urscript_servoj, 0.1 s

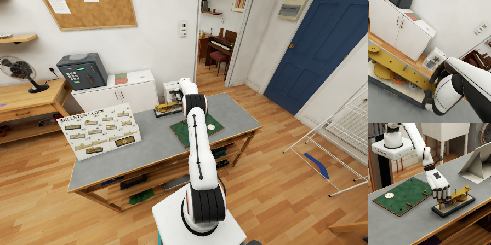R joints 26 58 53 4 38 -32, 842 -331 87, 1 -1 -100, 97 -23 1, 9, tips 26 46 154, 25 91 157, 9 62 105, -14 57 94, -31 55 85. Torso joints 535. Camera 11 114 783, 60 -36 -72, -52 -86 0
servoj([0.4590, 1.0154, 0.9219, 0.0762, 0.6650, -0.5667])
rq_move(238)
set_thumb([0.026, 0.046, 0.154])
set_index([0.025, 0.091, 0.157])
set_middle([0.009, 0.062, 0.105])
set_ring([-0.014, 0.057, 0.094])
set_little([-0.031, 0.055, 0.085])
set_torso([0.535])

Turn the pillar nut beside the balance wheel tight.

servoj([0.4814, 1.0540, 0.8521, 0.0708, 0.7167, -0.6015])
rq_move(232)
set_thumb([0.024, 0.043, 0.154])
set_index([0.024, 0.090, 0.156])
set_little([-0.030, 0.055, 0.085])
